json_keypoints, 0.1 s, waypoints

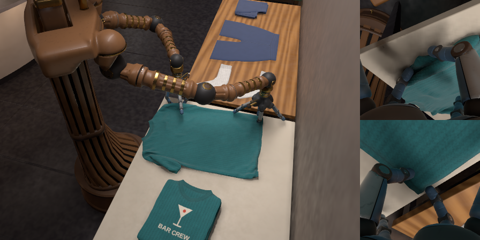R 858 -438 819, -1 -1 -100, 57 82 -2, 39, tips 0 -28 179, 146 0 157, 0 30 179, -143 0 160. L 460 -135 819, -5 -22 -97, 97 -25 1, 51, tips 0 35 179, 146 0 158, -1 -36 179, -146 0 157. Base. Camera -84 -1454 2131, 27 64 -72, 92 -39 0
{"right": {"points": [858.6, -436.7, 938.8, 841.1, -462.7, 819.3, 874.5, -414.2, 818.4], "thumb": [0.0, -28.2, 178.6], "index": [145.8, 0.0, 157.1], "middle": [-0.1, 30.3, 178.9], "ring": [-142.8, 0.0, 160.4]}, "left": {"points": [465.9, -109.2, 935.9, 494.8, -144.3, 819.3, 426.0, -126.5, 818.5], "thumb": [0.0, 34.6, 179.4], "index": [145.9, 0.0, 157.6], "middle": [-1.4, -36.0, 178.8], "ring": [-146.3, 0.0, 157.3]}, "base": [0.0, 0.0, 0.000]}

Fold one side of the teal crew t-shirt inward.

{"right": {"points": [858.8, -437.1, 934.9, 843.0, -459.8, 815.0, 874.0, -414.9, 814.8], "thumb": [0.0, -30.2, 178.6], "index": [145.9, 0.0, 157.0], "middle": [0.0, 22.8, 178.8], "ring": [-145.9, 0.0, 157.5]}, "left": {"points": [466.1, -109.9, 929.4, 487.9, -142.7, 812.4, 431.9, -128.2, 812.2], "thumb": [0.0, 26.9, 178.8], "index": [146.2, 0.0, 157.3], "middle": [-0.4, -28.8, 179.3], "ring": [-145.3, 0.0, 157.8]}, "base": [0.0, 0.1, 0.001]}
